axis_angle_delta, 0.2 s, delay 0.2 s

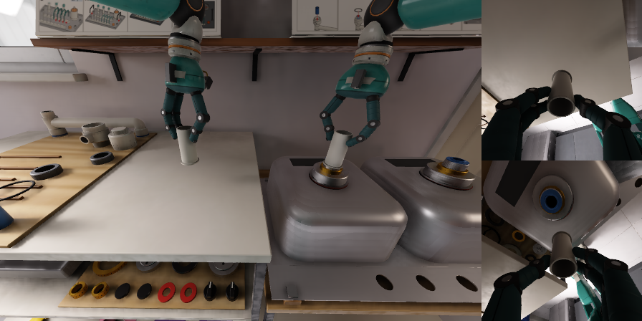R 553 -236 128, -14 14 -98, -72 -70 1, 28, tips 0 -23 145, 12 23 146, -12 23 146. L 547 126 139, -18 11 -98, -50 -86 0, 29, tips 0 24 145, 12 -23 147, -12 -22 146. Base. Head 0 30. Camera 198 0 269, 87 0 -50, 0 -100 0

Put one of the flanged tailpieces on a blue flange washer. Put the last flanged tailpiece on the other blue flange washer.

right position: 0.0 0.0 0.0; gripper: 1.4; thumb: 0.0 1.5 -0.5; index: 0.0 -1.3 -0.4; middle: 0.0 -1.3 -0.4
left position: 0.0 0.0 0.0; gripper: 1.5; thumb: 0.0 -1.3 -0.4; index: 0.0 1.2 -0.3; middle: 0.0 0.9 -0.3
base: 0.7 -7.0 0.1
